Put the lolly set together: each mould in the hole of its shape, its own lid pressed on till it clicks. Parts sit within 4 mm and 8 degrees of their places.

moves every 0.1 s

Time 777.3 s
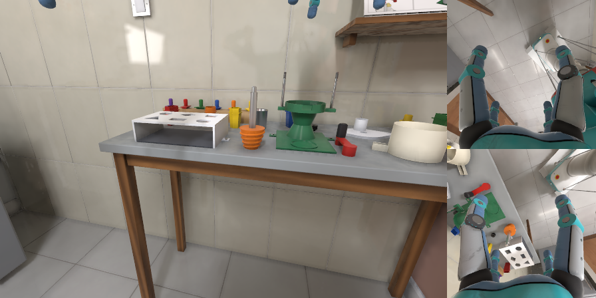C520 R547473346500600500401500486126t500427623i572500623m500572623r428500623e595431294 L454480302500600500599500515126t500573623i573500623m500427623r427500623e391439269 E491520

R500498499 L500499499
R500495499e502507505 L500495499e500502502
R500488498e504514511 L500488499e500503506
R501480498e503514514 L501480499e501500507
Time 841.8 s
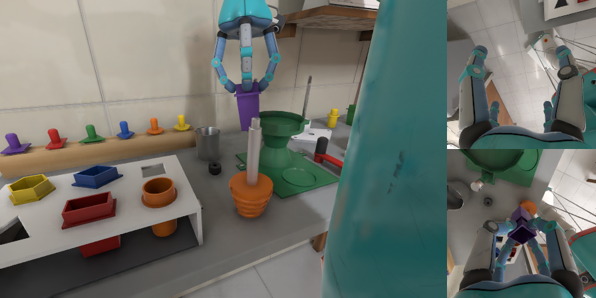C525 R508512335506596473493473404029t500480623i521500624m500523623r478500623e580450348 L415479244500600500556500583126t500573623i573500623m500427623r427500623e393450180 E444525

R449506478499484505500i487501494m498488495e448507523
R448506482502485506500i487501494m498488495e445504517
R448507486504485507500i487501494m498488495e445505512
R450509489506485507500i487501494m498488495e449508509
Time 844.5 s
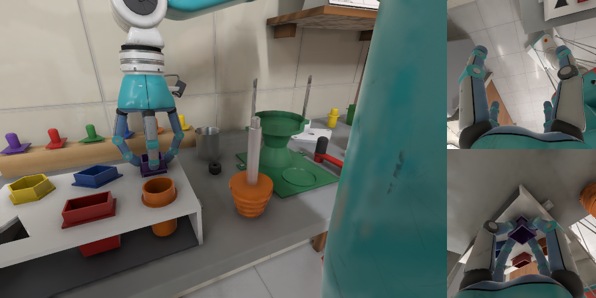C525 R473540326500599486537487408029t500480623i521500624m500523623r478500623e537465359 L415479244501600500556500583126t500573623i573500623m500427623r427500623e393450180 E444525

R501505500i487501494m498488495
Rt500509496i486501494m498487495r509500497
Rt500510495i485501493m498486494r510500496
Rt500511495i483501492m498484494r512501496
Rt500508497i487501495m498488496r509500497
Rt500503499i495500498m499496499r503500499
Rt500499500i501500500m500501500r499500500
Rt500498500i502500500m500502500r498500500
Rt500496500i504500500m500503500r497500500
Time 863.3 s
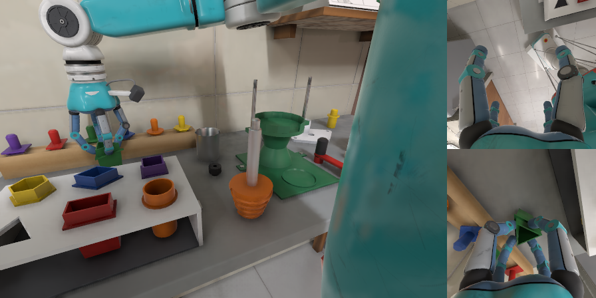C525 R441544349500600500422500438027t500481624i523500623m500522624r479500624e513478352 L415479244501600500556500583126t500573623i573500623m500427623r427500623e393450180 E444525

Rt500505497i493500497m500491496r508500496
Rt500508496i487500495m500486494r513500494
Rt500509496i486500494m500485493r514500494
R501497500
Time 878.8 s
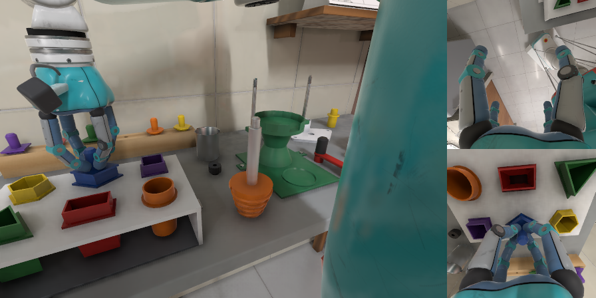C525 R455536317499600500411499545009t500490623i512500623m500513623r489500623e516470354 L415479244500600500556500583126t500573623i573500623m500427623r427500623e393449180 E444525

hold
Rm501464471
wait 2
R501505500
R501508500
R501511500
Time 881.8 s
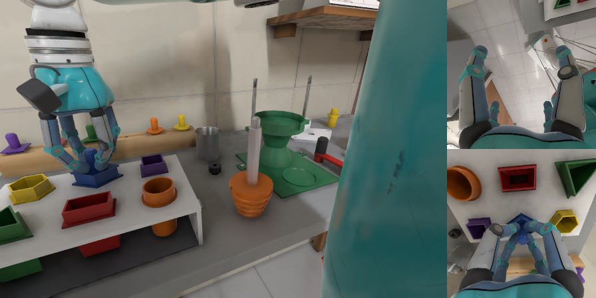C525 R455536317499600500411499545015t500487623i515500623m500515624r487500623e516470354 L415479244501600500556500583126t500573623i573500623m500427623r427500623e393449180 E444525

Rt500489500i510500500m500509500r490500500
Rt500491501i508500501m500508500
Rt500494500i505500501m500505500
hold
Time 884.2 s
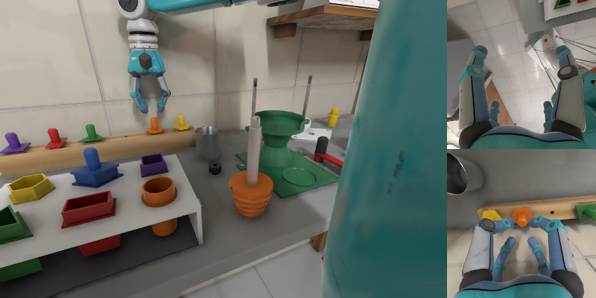C525 R458531379500600500411500546036t500475623i525500623m500525623r475500623e526469357 L415479244501600500556500583126t500573623i573500623m500427623r427500623e393449180 E444525

hold
hold
R500506498
R500514497500501500500
R501519498
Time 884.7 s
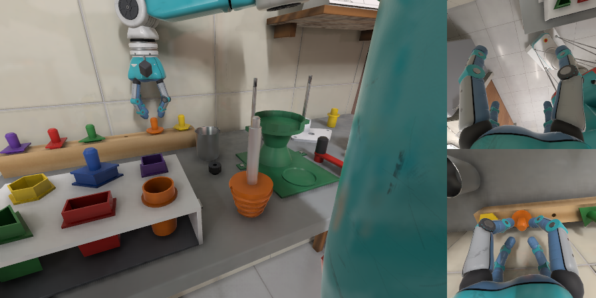C525 R458535379500600500412500547036t500475623i525500623m500525623r475500623e526471357 L415479244501600500556500583126t500573623i573500623m500427623r427500623e393449180 E444525

R501519499
R501516499
R500511500
R501505500
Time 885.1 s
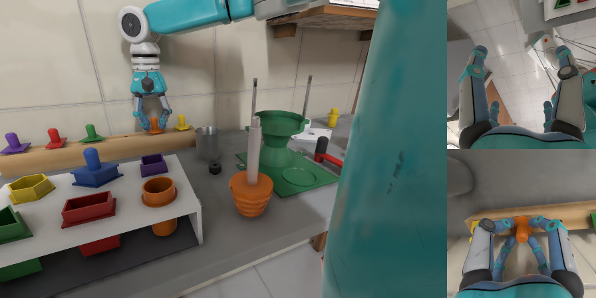C525 R458542379500600500412500547036t500475623i525500623m500525623r475500623e526475357 L415479244501600500556500583126t500573623i573500623m500427623r427500623e393449180 E444525

hold
R501498499
Rt500504500i495500500m500495500r504500500
Rt500505500r505500500
Ri494500500m500495500
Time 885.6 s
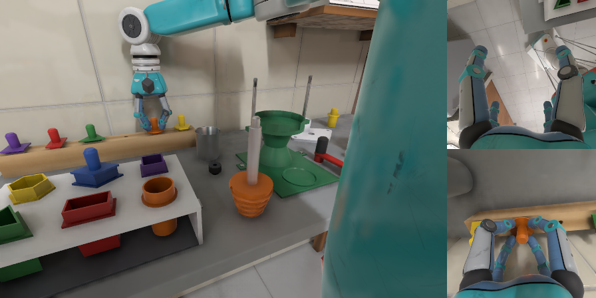C525 R458542379500600500412500547032t500477623i523500623m500523623r477500623e526475357 L415479244501600500556500583126t500573623i573500623m500427623r427500623e393449180 E444525

Rt500505500i494500500m500494500r505500500
Rt500505500i494500500m500494500r505500500
Rt500505500i494500500m500494500r505500500
Rt500505500i494500500m500494500r505500500
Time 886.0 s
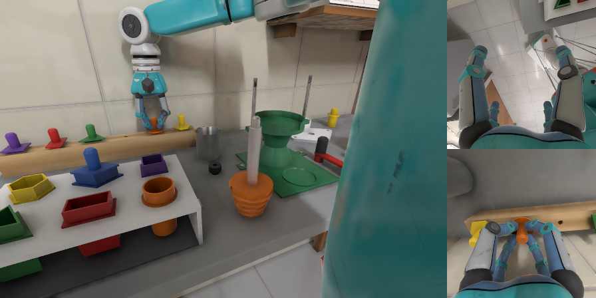C525 R458542379500600500412500547018t500484623i515500624m500516624r483500623e526475357 L415479244501600500556500583126t500573623i573500623m500427623r427500623e393449180 E444525

Rt500505500i494500499m500494499r505500500
Rt500505500m500496499r505500500
Rt500501499r502500499
Rt500510494i483500490m500483490r516500491
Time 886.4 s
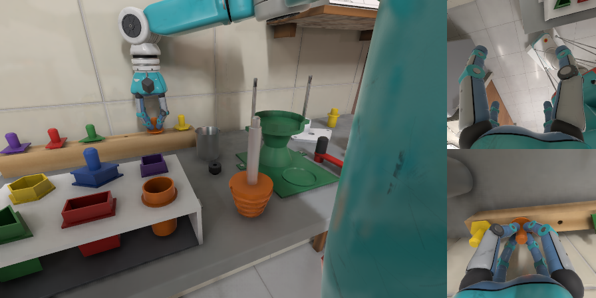C525 R458542379500600500412500547013t500487624i513500624m500514624r486500624e526475357 L415479244501600500556500583126t500573623i573500623m500427623r427500623e393449180 E444525

Rt500520487i470500479m500470479r528500480
R500497500t500525482i464500470m500464470r534500471
R501488500m500465471r533500472
R501478499i466500471m500466472r533500473
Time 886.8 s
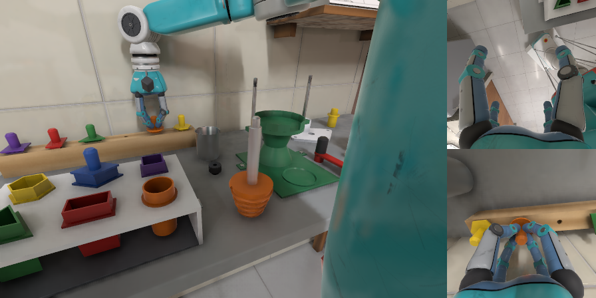C525 R458541379500600500412500547010t500489622i511500623m500512623r488500622e526474357 L415479244501600500556500583126t500573623i573500623m500427623r427500623e393449180 E444525

R501471499t500521485i468500475m500468475r530500477
R501470500t500517490i474500482m500474483r524500484e502484500
R501472500
R501476499m500474482
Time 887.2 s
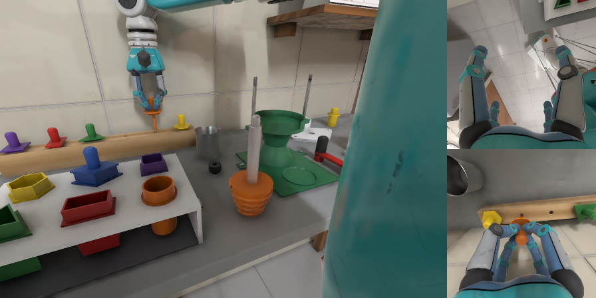C525 R458530379500600500412500547010t500488622i511500623m500512623r488500622e527468358 L415478244501600500556500583126t500573623i573500623m500427623r427500623e393449180 E444525

R500485499t500517489
hold
hold
hold
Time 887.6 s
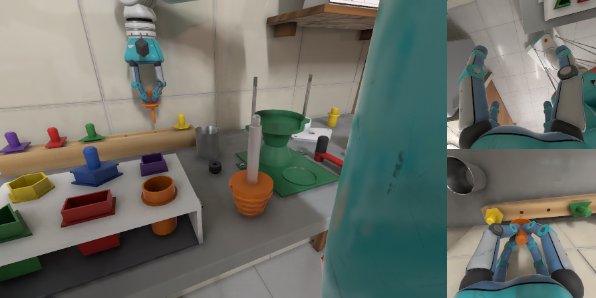C525 R458525379500600500412500547010t500488622i511500623m500512623r488500622e527466357 L415478244501600500556500583126t500573623i573500623m500427623r427500623e393449180 E444525

hold
R505495489
R509492477
R512489464
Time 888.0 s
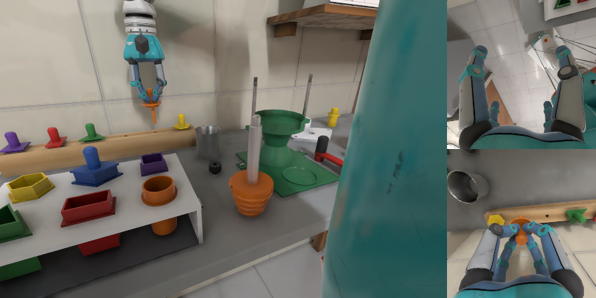C525 R460524372500600500412500547010t500488622i511500623m500512623r488500622e530465358 L415478244501600500556500583126t500573623i573500623m500427623r427500623e393449180 E444525

R515488455
R517488451
R517488449t500519487i471500478m500471478r528500480
R517489448499500501500t500522485i468500475m500468475r530500477e513490500
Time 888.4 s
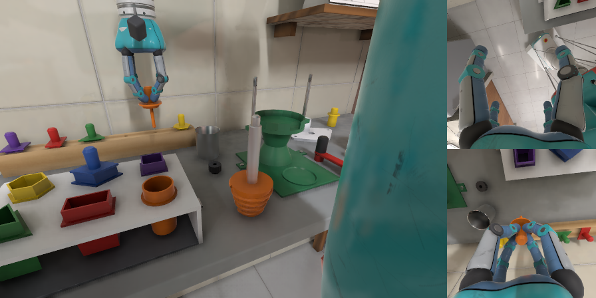C525 R466520354500600500412500547010t500488622i511500623m500512623r488500622e538461359 L415478244501600500556500583126t500573623i573500623m500427623r427500623e393449180 E444525

R518490448t500520486i470500477m500470477r529500479e509489499
R518492447499500500500t500521485i468500475m500468475r530500477
R518493447t500520486i470500477m500470477r529500479
R517494447t500518488i472500480m500472480r526500482
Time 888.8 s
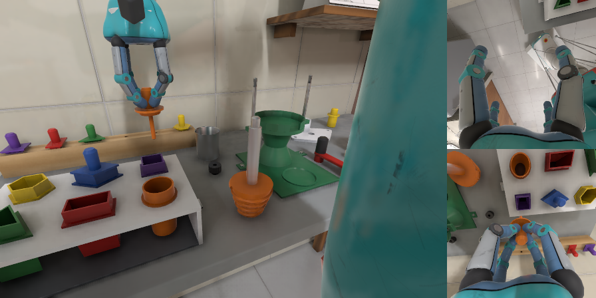C525 R474517328499600500412499547010t500489622i511500623m500512623r488500622e540458358 L415479244501600500556500583126t500573623i573500623m500427623r427500623e393449180 E444525

R517497449499500500500t500517489i474500482m500474482r524500483
R515500455
R513503462499500500500
R509507473
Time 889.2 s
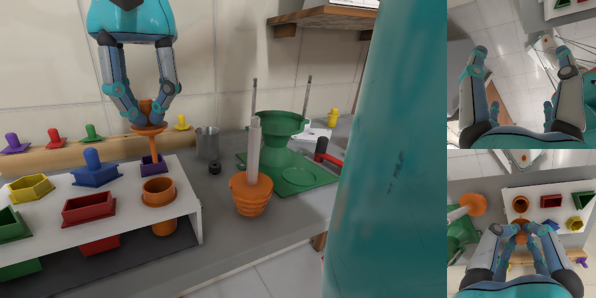C525 R479518310499600499412499547010t500488622i511500623m500512623r488500622e535457358 L415479244501600500556500583126t500573623i573500623m500427623r427500623e393449180 E444525

R506508484499500500500
R503505492
R501501497
hold
R501499500
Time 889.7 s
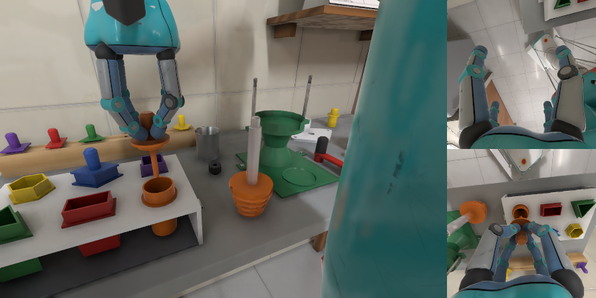C525 R480520307499600498412500547010t500488622i511500623m500512623r488500622e533459358 L415479244501600500556500583126t500573623i573500623m500427623r427500623e393449180 E444525

hold
hold
hold
R501507500
R501517500
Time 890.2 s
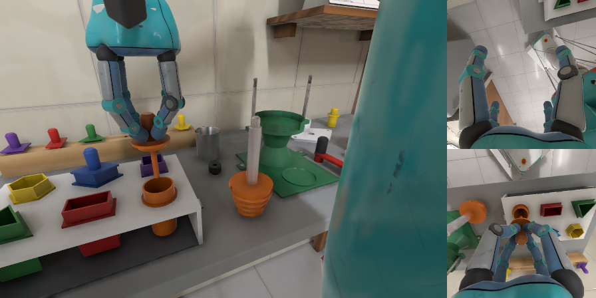C525 R480521308499600498412500547010t500488622i511500623m500512623r488500622e533460358 L415479244501600500556500583126t500573623i573500623m500427623r427500623e393449180 E444525

R501523500e497509501
R501524500e497511501
R501519500
R501514500
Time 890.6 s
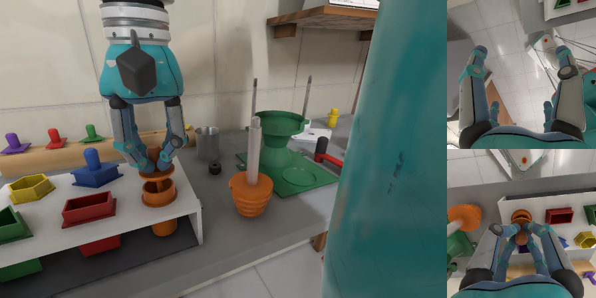C525 R481531308499600498412500547010t500488622i511500623m500512623r488500622e532465358 L415479244501600500556500583126t500573623i573500623m500427623r427500623e393449180 E444525

R500510500
R500507499
R500506499
R501505499
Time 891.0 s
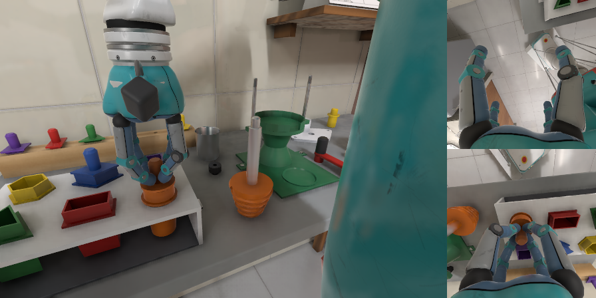C525 R480535308499600498412500547010t500488622i511500623m500512623r488500622e531467358 L415479244501600500556500583126t500573623i573500623m500427623r427500623e393449180 E444525

R501503500
Rt500519487i471500478m500471479r527500481
Rt500521485i468500474m500468475r530500477
Rt500523483i466500471m500466472r532500474
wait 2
R501505500
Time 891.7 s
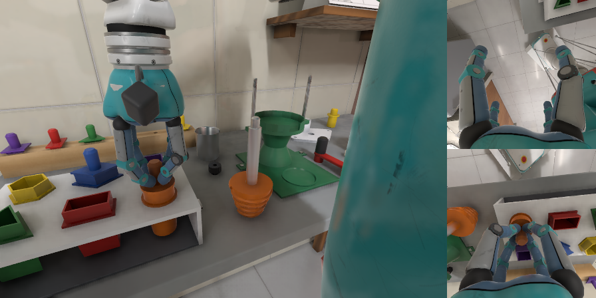C525 R480536308498600498412499547009t500489622i511500623m500512623r488500622e531467359 L415479244500600500556500583126t500573623i573500623m500427623r427500623e393449180 E444525

R501508500
R501510500
R501512501
hold
hold
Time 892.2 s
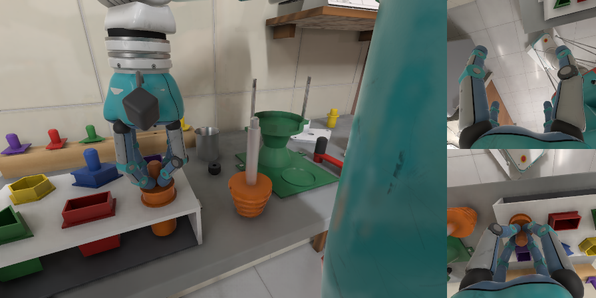C525 R480536308498600499412499547009t500489621i511500622m500511622r488500621e531468359 L415479244500600500556500583126t500573623i573500623m500427623r427500623e393449180 E444525

R501505501
R502499501
R502494501
R502490500
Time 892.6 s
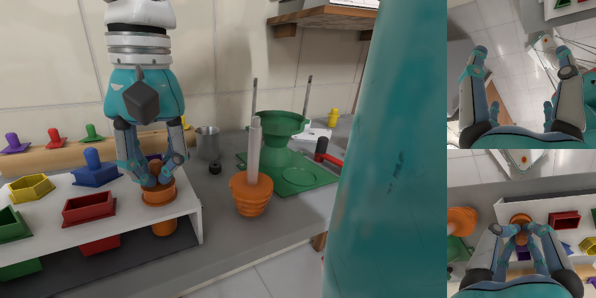C525 R480536308499600498412500547009t500489621i511500622m500511622r488500622e532467358 L415479244501600500556500583126t500573623i573500623m500427623r427500623e393449180 E444525

R501491499
hold
hold
hold
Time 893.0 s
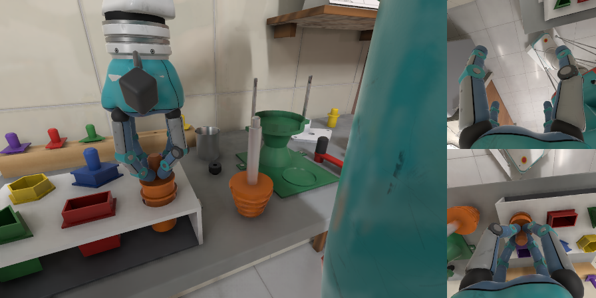C525 R480534307499600498412500547009t500489621i511500622m500511622r488500622e532466358 L415479244501600500556500583126t500573623i573500623m500427623r427500623e393449180 E444525

hold
R501502500
R501505500t500521486i469500475m500468475r530500477
R501506500t500516490i474500482m500474482r524500484
R501504500t500513493i480500488m500480488r519500489
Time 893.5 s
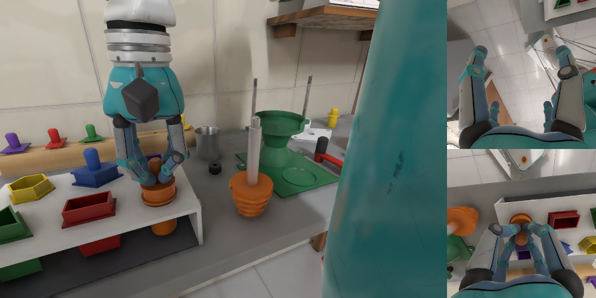C525 R480535308499600498412500547010t500488622i511500623m500511623r488500622e531468358 L415479244501600500556500583126t500573623i573500623m500427623r427500623e393449180 E444525

Rt500505498i492500497m500492497r507500497
Rt500499500i500500499m500501500r499500500
Rt500498499i501500499m500502499r498500499
Rt500497499i502500499m500502499r497500499
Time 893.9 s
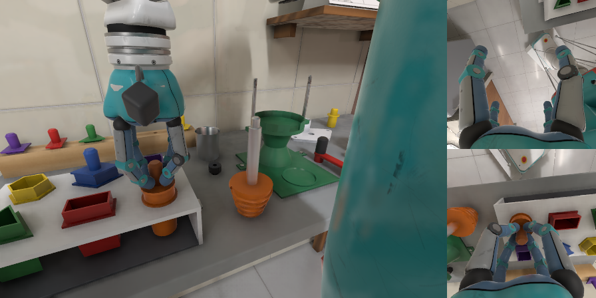C525 R480536308499600498412500547014t500486622i513500623m500514623r486500622e531468359 L415479244501600500556500583126t500573623i573500623m500427623r427500623e393449180 E444525

Rt500497500i503500500m500503500r496500500
Rt500492501i510500500m500510500r492500501
Ri511500500m500508500
Ri507500500r495500501
